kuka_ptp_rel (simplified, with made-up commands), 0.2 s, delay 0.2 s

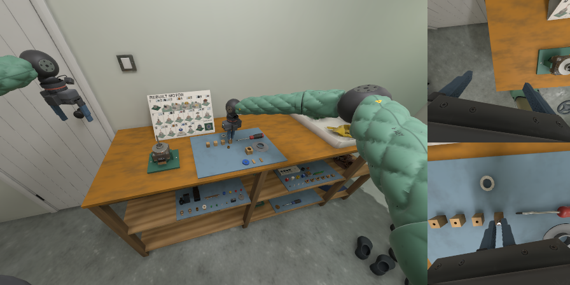R joints 96 22 -112 80 -81 71 -153, 893 -43 909, 0 0 -100, 47 -88 0, 13. L joints 130 82 -121 102 97 -97 19, 656 652 1149, 0 0 -100, 0 -100 0, 110. Torso joints 689. Camera 149 12 1460, 78 6 -63, 7 -100 0

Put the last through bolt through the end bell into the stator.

R: PTP_REL {A1 0.01, A2 -0.01, A3 0.01, A4 -0.06, A5 0.04, A6 0.08, A7 -0.15}
R: GRIP(7.3)
